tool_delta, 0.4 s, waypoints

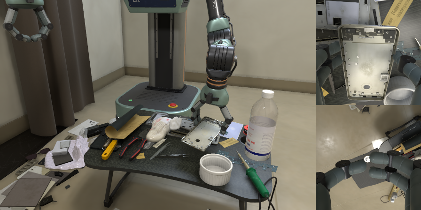R -354 97 697, -2 100 -2, 72 3 70, 3, tips 0 -11 130, 12 10 131, -12 8 130. L 172 373 719, -2 99 14, 79 10 -60, 76, tips 0 46 145, 12 -47 146, -12 -46 146. Camera 727, 0 38 92, 100 0 0

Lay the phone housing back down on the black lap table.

R498503475499500465498t500502499i500497499m500500500 L502501546500500500485t500484498i500514499m500514499
